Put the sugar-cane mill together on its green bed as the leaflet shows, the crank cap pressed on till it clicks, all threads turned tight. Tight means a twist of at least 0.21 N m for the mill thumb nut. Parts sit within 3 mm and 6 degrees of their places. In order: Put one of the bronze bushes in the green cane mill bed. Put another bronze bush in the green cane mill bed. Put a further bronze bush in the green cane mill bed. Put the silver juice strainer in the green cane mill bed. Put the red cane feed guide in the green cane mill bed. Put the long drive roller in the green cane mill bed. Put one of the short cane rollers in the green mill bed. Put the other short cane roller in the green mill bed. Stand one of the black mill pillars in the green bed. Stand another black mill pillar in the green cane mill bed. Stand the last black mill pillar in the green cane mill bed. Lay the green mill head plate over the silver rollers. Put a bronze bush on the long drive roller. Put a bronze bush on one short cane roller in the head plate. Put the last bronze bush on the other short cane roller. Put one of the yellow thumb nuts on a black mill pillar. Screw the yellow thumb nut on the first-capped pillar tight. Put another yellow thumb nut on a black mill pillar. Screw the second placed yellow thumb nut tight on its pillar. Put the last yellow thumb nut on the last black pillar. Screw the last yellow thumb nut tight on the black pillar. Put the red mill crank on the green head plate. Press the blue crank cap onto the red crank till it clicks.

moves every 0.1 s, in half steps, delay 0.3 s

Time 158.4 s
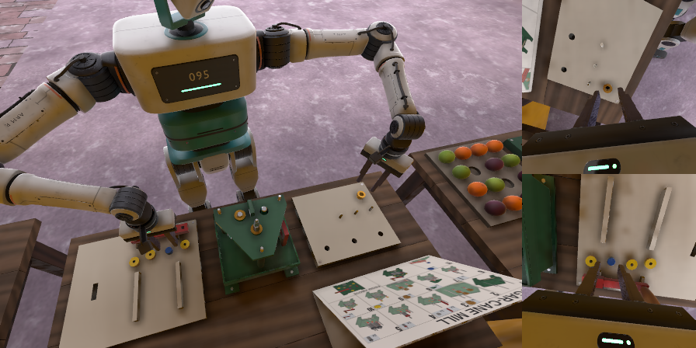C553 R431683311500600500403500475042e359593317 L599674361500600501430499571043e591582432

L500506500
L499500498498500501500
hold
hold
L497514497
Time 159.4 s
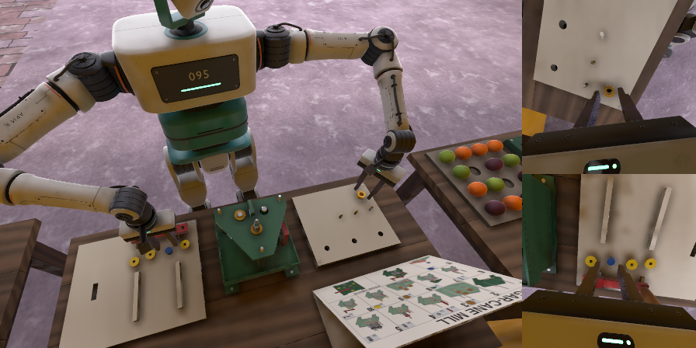C553 R431682311500600500403500475042e359593317 L599684361500600500430500571043e591583428

hold
L501500502500500500460
L500500500500502500460
L500500500500502500460
L500500500500500500500
hold
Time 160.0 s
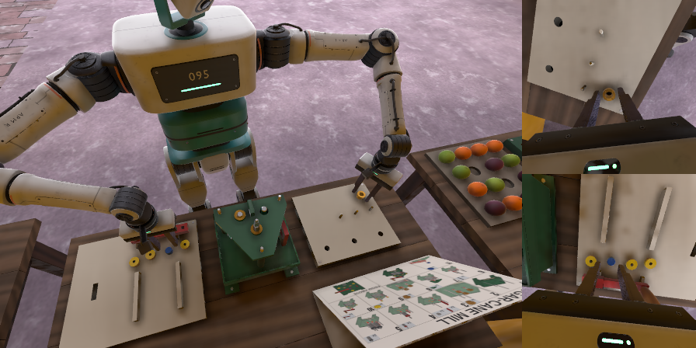C553 R431683311500600500403500475042e359593317 L599686361500600500430500571043e591584427

L500500500500500500472
hold
hold
L500480500
L497454499500502500500
L483428493500506500500
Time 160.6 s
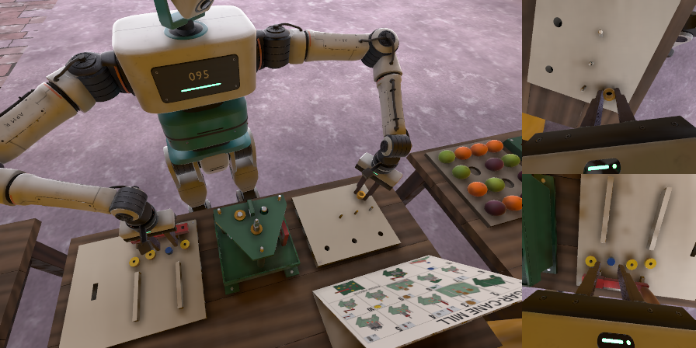C553 R431683311500600500403500475042e359593317 L599686361500600500430500572027e591584427

L468412487500508500500
L448412477500510500500
L429426470503510501500
L415440464503508501500e501476464
L410448462500508500500e500474454
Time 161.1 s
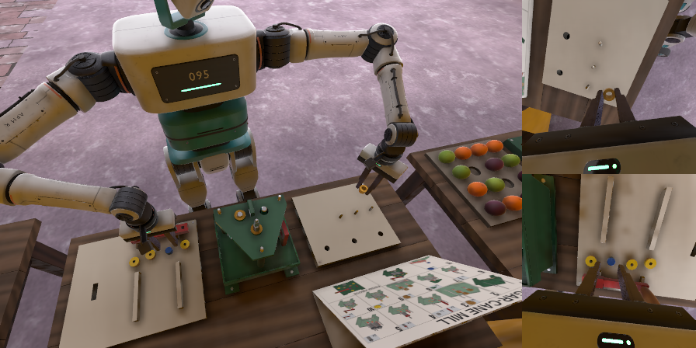C553 R431683311500600500403500475042e359593317 L592667358501600499434501575027e591581431

L408452462500508500500e498474448
L408454462501508502500
L407454461501508502500
L407452461501508502500
L408452462501508502500
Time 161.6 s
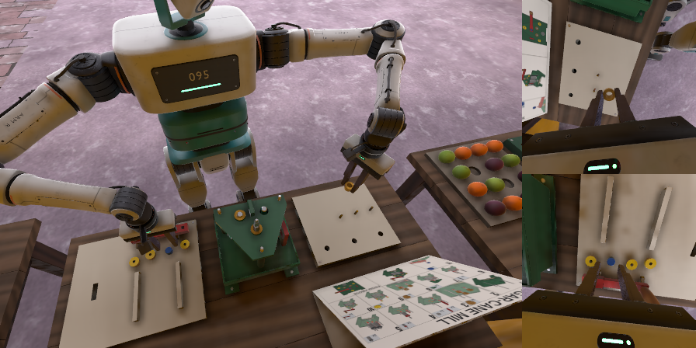C553 R431683311500600500403500475042e359593317 L571654349501600500440501580027e591574419

L408454462501508502500e477464428
L407454461500508500500e469460424
L407452461498508501500e463462426
L407452461499508503500e458464429
L407454461499508503500
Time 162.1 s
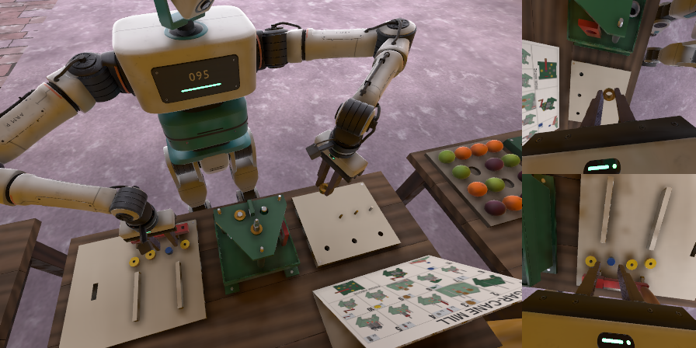C553 R431682311500600500403500475042e359593317 L543640337501600501447500585027e585565398

L408454462500508500500
L408454462500508500500
L407460461501510502500e435472437
L412472463499510503500e436476445
L444498476498506501500
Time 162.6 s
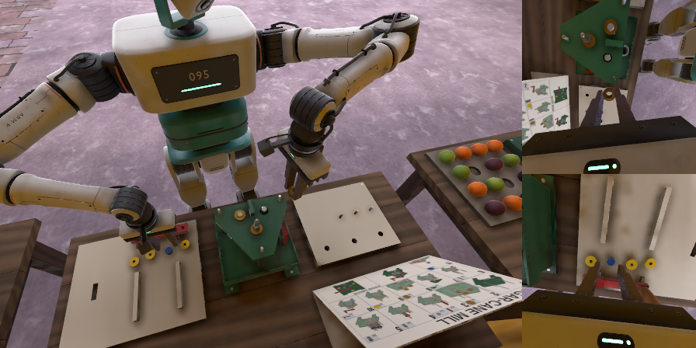C553 R431683311500600500403500475042e359593317 L520628328501600500453500588027e571556378

L476522491498504501500
L495526497
L499514498
L499504498
hold
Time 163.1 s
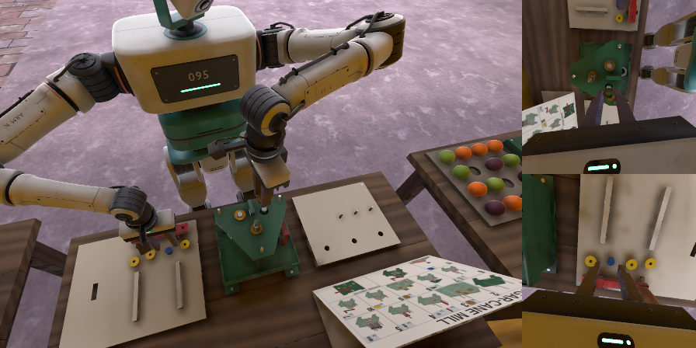C553 R431683311500600500403500475042e359593317 L505627321501600500458500591027e562555370

hold
hold
L503516501
L507534502
L508538504
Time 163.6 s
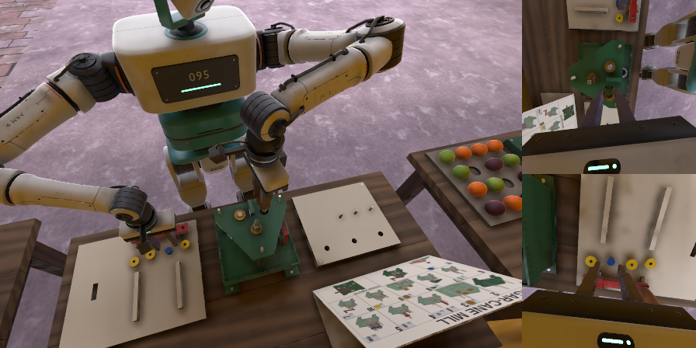C553 R431683311500600500403500475042e359593317 L505628321500600500458500591027e562555369

L507534502
L504526501498502501500
L502518499496502499500
L500514500492500496500
L500512500490500495500
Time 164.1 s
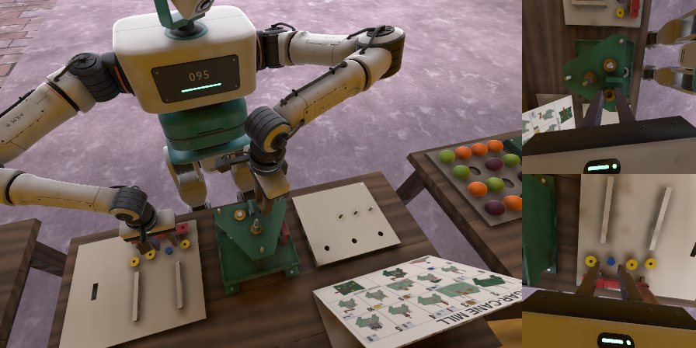C553 R431683311500600500403500475042e359593317 L506636321500600499459501591027e564560369

L500508500492500496500
L500506500
L500506500
L499504503
L497502505
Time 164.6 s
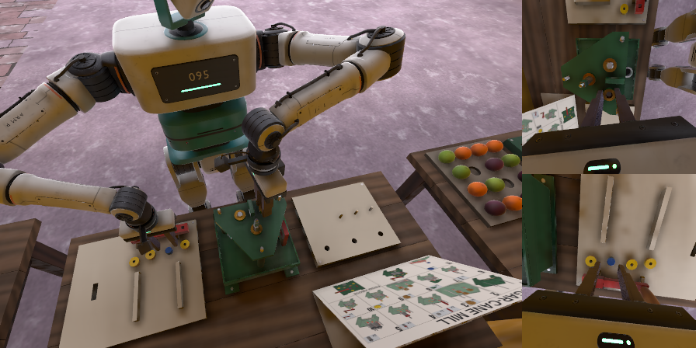C553 R431683311500600500403500475042e359593317 L506640321503600493459507591027e564560369

L497500505
L501502502508500504500e497500497
L502502499515500508500
L502502499512500505500
hold
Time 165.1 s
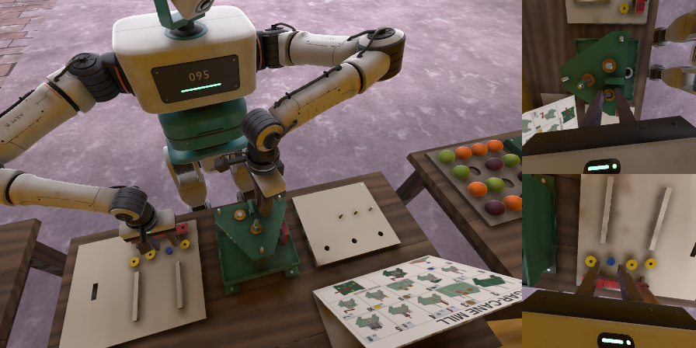C553 R431682311500600500403500475042e359593317 L506640322502600497459503591027e564560369

L500500500
hold
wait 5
L502508499
L502512499500500500513
L502508499
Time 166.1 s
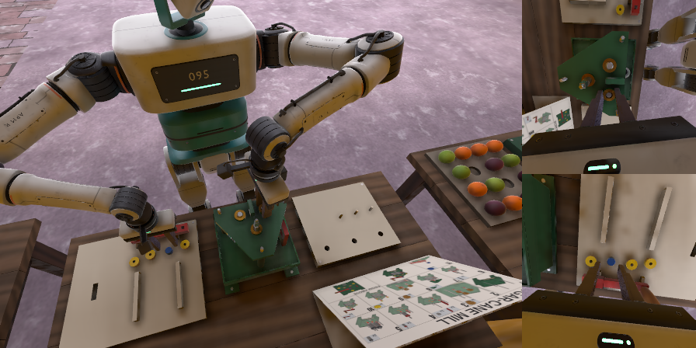C553 R431683311500600500403500475042e359593317 L506641322500600500459500591027e564561368

L500502500
hold
R502500499 L500498500
R511496503 L500482500500496500500
R527490506 L505464503500492500500
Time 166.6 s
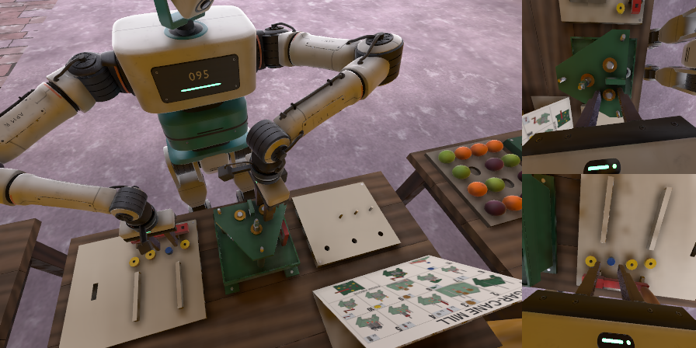C553 R431683311500600500403500475042e359593317 L507642322500600500459500591040e564562368

R546486512 L528450510500488500500
R557488515 L554448518500484500540
R544502511 L576472528500482500540e549488560
R523516505 L588500532500482500540e553502565
R509516501 L593514533502484499540e554514569
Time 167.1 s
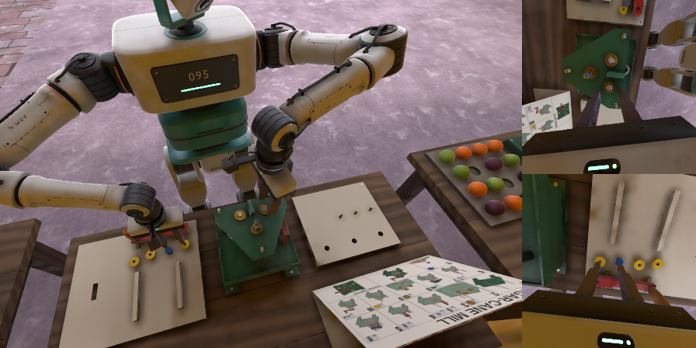C553 R442680314500600500403500475042e367594313 L515632324500600500449500586040e568558374

R503506501500500500500 L595516532502484499540e550518570
L595516534500484500540e544520572
L595516534500484500540e538520572
R500500500 L595516532501484497540
L593516533501484497540
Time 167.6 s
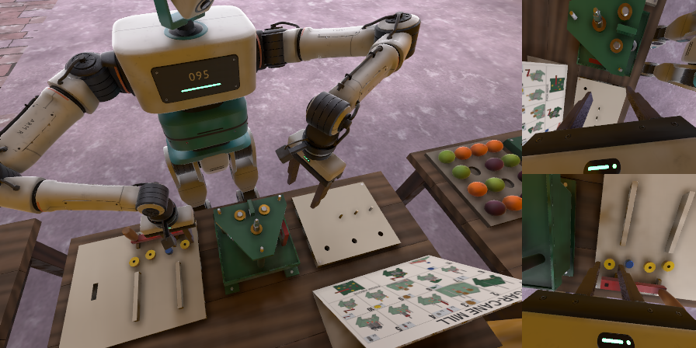C553 R443683315500600500403500475042e371595311 L540635334499600500436500577080e582562393

L593516535502486499531
L595518534500486500500
L593518533499484498500
L585518529501484497500
L557524521502488499500e504508532
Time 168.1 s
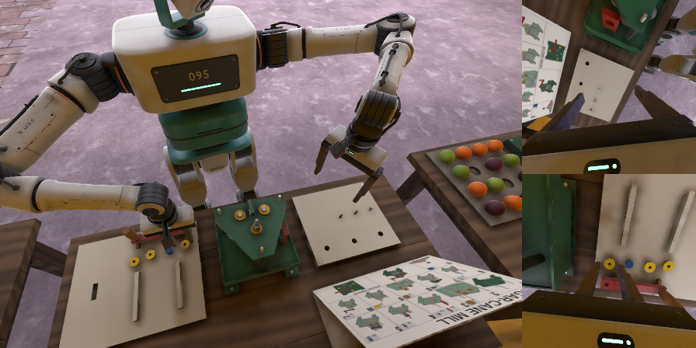C553 R443683314500600500403500475042e371595311 L566640343499600500426500567127e589569413

L530528509499492498500e501502516
L511518503499496498500e501506502
hold
hold
hold
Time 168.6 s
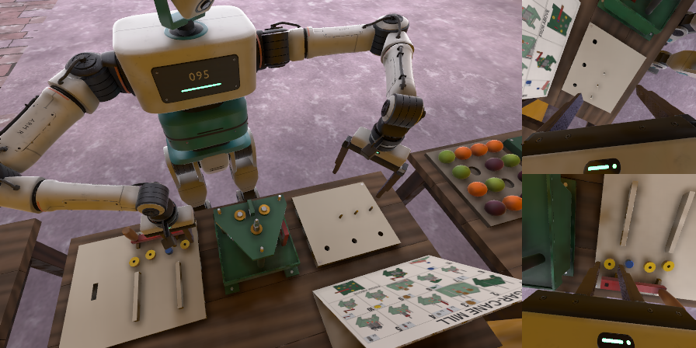C553 R443683314500600500403500475042e371595311 L577645347500600500421500561127e591573420

R500502500500506500500
R500506500500510500500
R500510500500514500500
R499510498500518500500
R499510498500520500500
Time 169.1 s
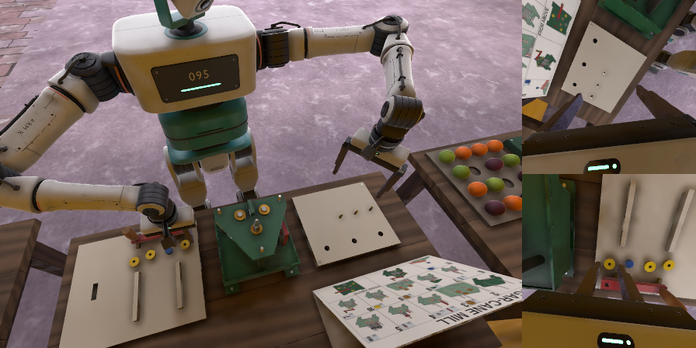C553 R443683314500600500402500479042e371596312 L577645347500600500421500561127e591573420

R499512498502520499500
R500514500500518500500
R498516501500516500500
R498522501500510500500
R500526500
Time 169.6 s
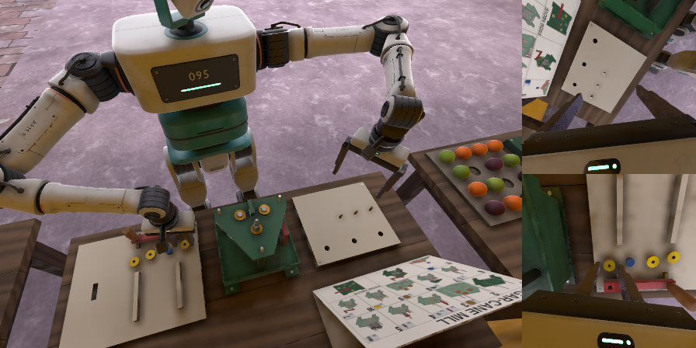C553 R443686314500600500400500496042e371598312 L577645347500600500421500561127e591573420

R502518499
hold
hold
R500500500500500500460
R500500500500500500460
